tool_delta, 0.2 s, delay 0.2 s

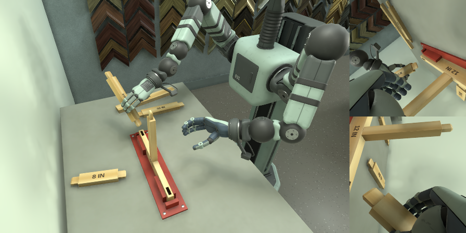R -153 499 661, -66 75 -7, -26 -32 -91, 34, tips 12 15 104, 17 62 105, 3 62 105, -11 62 102. L 55 485 490, -89 27 -37, 37 -4 -93, 57, tips 12 -4 104, 17 -74 105, 4 -74 105, -10 -74 102. Base. Camera 637, 1 63 78, 100 -1 0

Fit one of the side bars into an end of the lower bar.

R519505480486480475485t500526492i500485497m500492498r500498499 L500500500t500500500i500500500m500500500r500500500 B500500500
